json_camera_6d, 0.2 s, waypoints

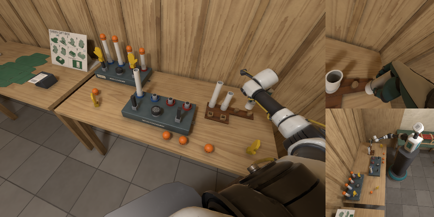R 516 -57 786, 2 65 76, 79 -48 39, 26, tips 15 26 124, 22 66 126, 4 68 125, -12 60 122, -28 62 109. Base. Head -25 48. Camera 721, 0 -66 -75
{"arm": {"position": [0.516, -0.057, 0.786], "rotation": [-0.616, -0.590, 0.522, 0.787, -0.480, 0.387], "gripper": 0.026, "thumb": [0.015, 0.026, 0.124], "index": [0.022, 0.066, 0.126], "middle": [0.004, 0.068, 0.125], "ring": [-0.012, 0.060, 0.122], "little": [-0.028, 0.062, 0.109]}, "base": [0.000, 0.000, 0.000], "head": [-0.435, 0.839]}

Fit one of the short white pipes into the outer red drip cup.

{"arm": {"position": [0.457, -0.057, 0.766], "rotation": [-0.618, -0.590, 0.520, 0.786, -0.479, 0.391], "gripper": 0.011, "thumb": [0.018, 0.050, 0.116], "index": [0.021, 0.049, 0.121], "middle": [0.004, 0.060, 0.123], "ring": [-0.012, 0.060, 0.122], "little": [-0.028, 0.063, 0.109]}, "base": [0.000, 0.000, 0.000], "head": [-0.435, 0.839]}
